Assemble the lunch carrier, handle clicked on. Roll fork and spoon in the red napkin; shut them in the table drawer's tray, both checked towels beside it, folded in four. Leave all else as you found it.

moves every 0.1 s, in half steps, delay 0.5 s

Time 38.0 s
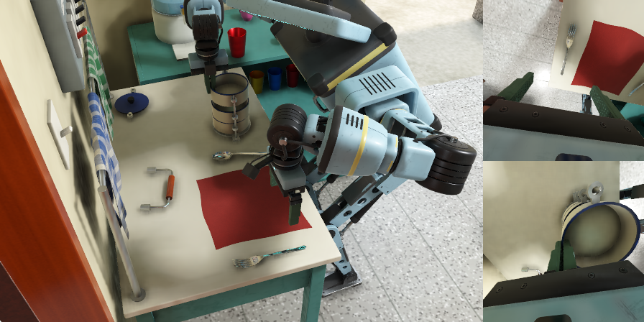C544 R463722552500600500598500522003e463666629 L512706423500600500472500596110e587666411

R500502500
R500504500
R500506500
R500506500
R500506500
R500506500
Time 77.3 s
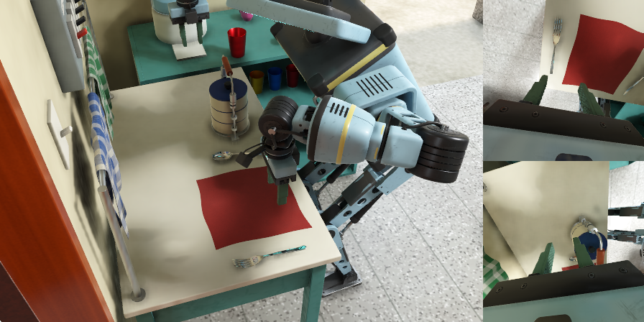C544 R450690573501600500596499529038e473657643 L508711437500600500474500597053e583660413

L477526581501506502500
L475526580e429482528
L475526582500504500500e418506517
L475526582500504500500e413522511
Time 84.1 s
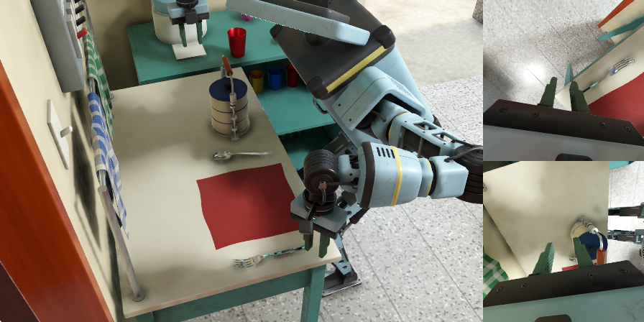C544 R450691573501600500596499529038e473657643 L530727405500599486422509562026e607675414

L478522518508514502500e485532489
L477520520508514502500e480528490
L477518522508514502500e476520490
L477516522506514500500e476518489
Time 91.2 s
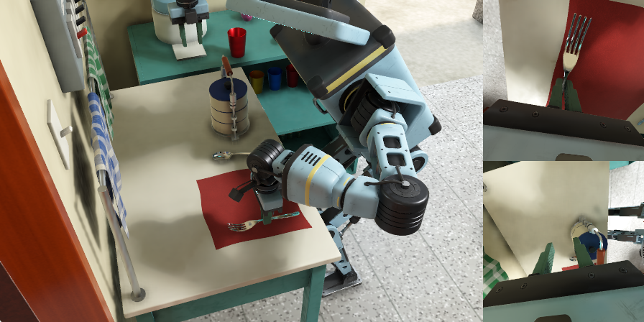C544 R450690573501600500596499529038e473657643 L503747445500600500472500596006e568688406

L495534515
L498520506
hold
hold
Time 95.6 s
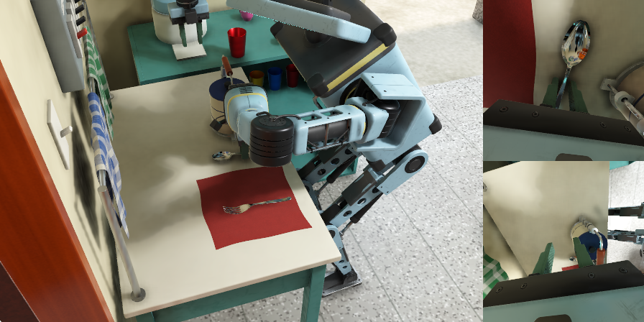C544 R450690573501600500596499529038e473656643 L489755517500600500484500599017e506678445

L500500500500500500497
hold
hold
hold
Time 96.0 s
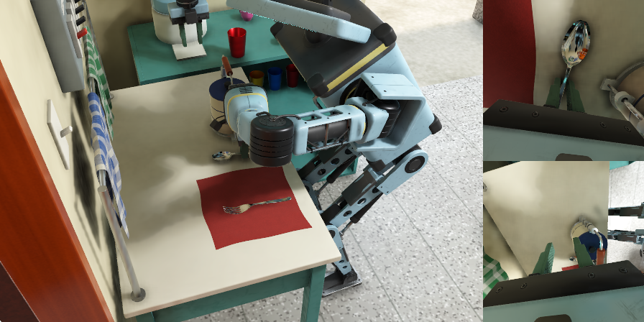C544 R450690573501600500596499529038e473656643 L489755517500600500484500599013e506678445

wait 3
L501482498
L502464494
L506454481e523468480
L509456465
L513470445500498500500
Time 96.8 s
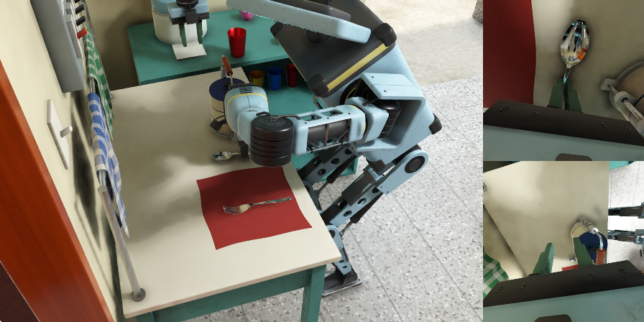C544 R450690573501600500596499529038e473656643 L489755517500600500484500599007e506678445

L518490428500494500500
L520500420500494500500
L518500420500494500500e564506440
L518500420500494500500e569504444
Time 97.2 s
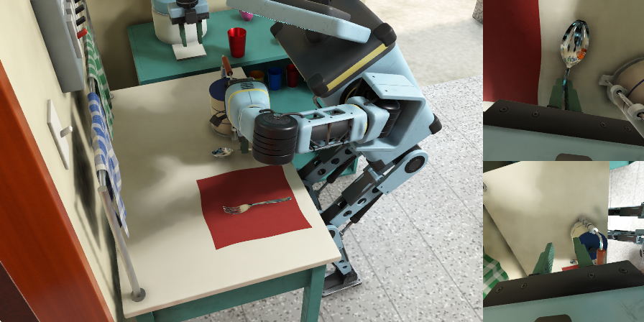C544 R450690573501600500596499529038e473656643 L490749515500600500484500599007e509674442

L520500420500494500500
L520500422
L518500422498496499500
L518504422498494499500
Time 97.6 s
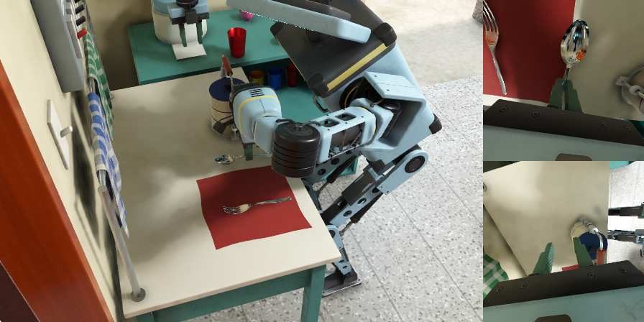C544 R450691573501600500596499529038e473656643 L493745503500600500482500598007e520673430

L518510428500494500500
L514518448e550516480
L507524469
L502518486
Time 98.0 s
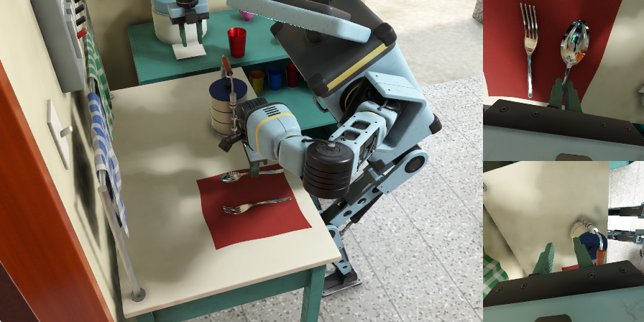C544 R450691573501600500596499529038e473656643 L497745485500600501477499597007e536676417

L501508496498500499500
hold
hold
L500502500
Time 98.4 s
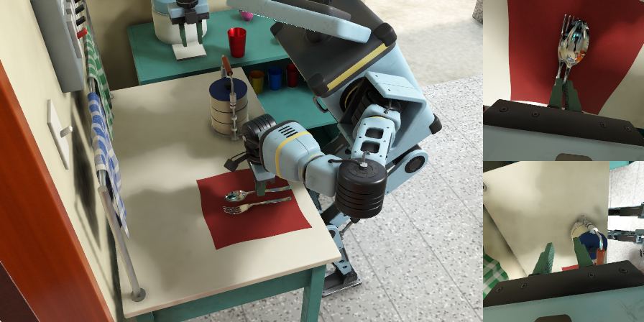C544 R450690573501600500596499529038e473656643 L501747468500600501474499597007e550680410

L499506502
L499510502
L500508500
L500506500
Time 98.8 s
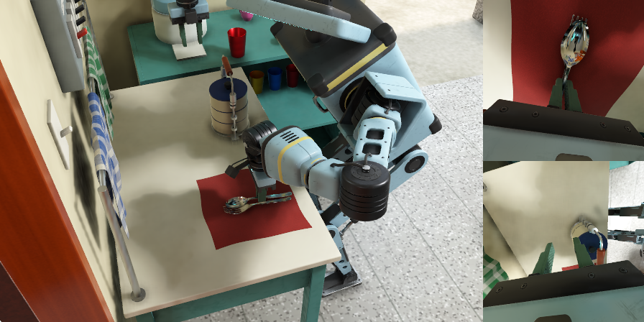C544 R450690573501600500596499529038e473656643 L501750467500600500474500597007e552681410

L500506500
L500506500
L500506500
L500506500
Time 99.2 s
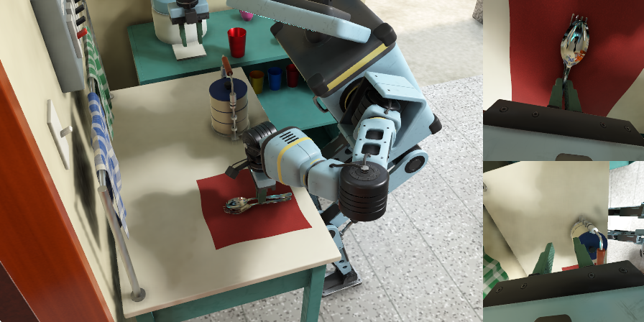C544 R450690573501600500596499529038e473656643 L501751467500600500474500597007e551682410

L500506500
L500504500
L500504500
hold
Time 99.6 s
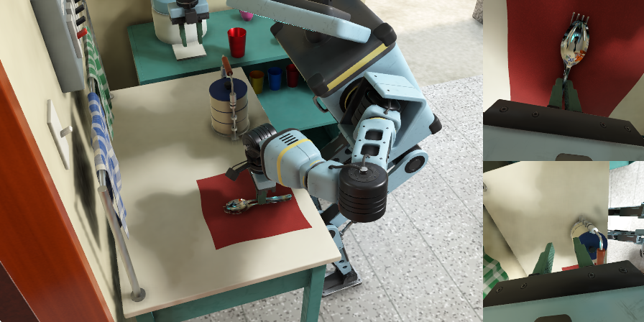C544 R450690573501600500596499529038e473656643 L501752467500600500474500597007e551682410

L500500500
hold
hold
L500500500500500500513
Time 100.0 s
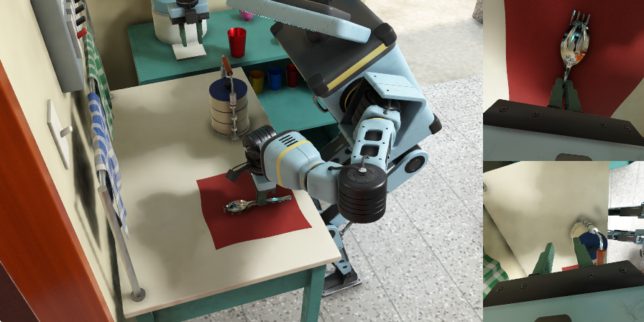C544 R450690573501600500596499529038e473656643 L501754467500600500474500597007e551683410

hold
hold
hold
L500498500
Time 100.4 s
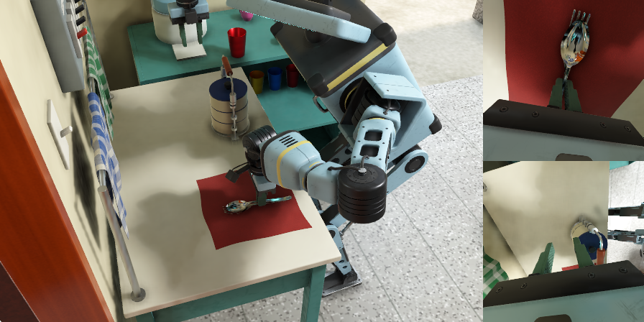C544 R450690573501600500596499529038e473656643 L501754467500600500474500597007e551683410

L500488500
L500474500500500500516
L498458499
L493448496
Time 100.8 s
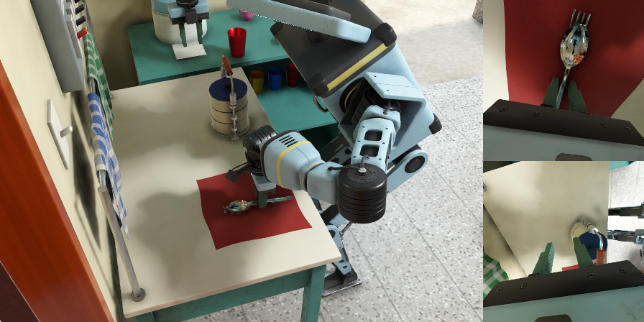C544 R450690573501600500596499529038e473656643 L501754467500600500474500597020e551683410

L485446487e508476502
L479450481e505476504
L480462483
L485474489
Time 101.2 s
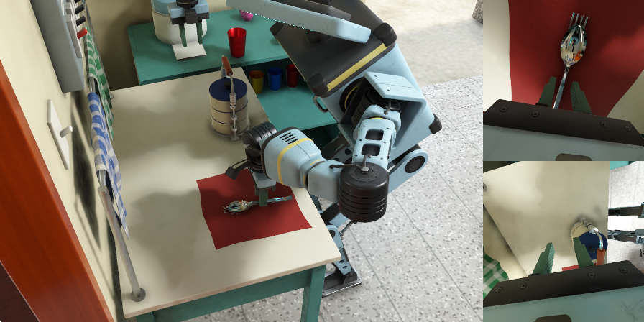C544 R450690573501600500596499529038e473656643 L501750467500600500474500597035e551682410

L492486493
L497496497
hold
hold
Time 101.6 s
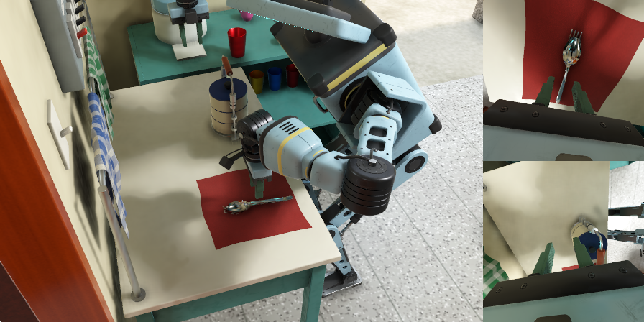C544 R450691573501600500596499529038e473656643 L497739464500600500474500597036e553678410

L500500500
R502490501e487514496 L500490500e499516496
R502474501499500502500e473522492 L500474500e496528493
R500458500e472514487 L500460500499500502500e495522494
R500448500e476502482 L500450500e494510498
